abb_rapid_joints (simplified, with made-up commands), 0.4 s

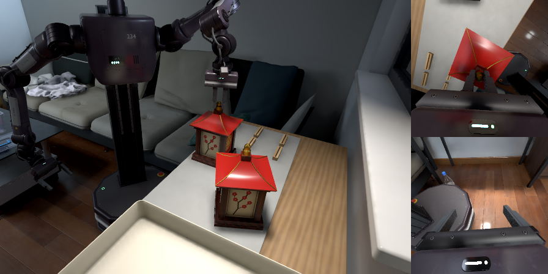R joints -43 48 -29 61 2 53 -166, 103 -365 523, 58 58 -57, 71 -71 0, 110. L joints 135 38 -133 95 -74 32 -72, 512 256 999, 0 0 -100, -51 -86 0, 20. Torso joints 664. Base. Camera 1232 -169 1338, -77 40 -50, 44 90 5
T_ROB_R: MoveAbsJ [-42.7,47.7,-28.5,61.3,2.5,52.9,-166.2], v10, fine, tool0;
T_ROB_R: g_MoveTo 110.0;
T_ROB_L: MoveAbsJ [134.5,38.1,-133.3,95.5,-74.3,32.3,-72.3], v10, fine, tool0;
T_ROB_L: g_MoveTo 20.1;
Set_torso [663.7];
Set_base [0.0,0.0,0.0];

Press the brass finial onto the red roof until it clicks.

T_ROB_R: MoveAbsJ [-42.7,47.7,-28.5,61.2,2.5,53.0,-166.2], v10, fine, tool0;
T_ROB_L: MoveAbsJ [135.1,38.0,-133.2,95.3,-74.9,32.8,-72.6], v20, fine, tool0;
T_ROB_L: g_MoveTo 0.0;
Set_base [0.0,-0.2,0.0];
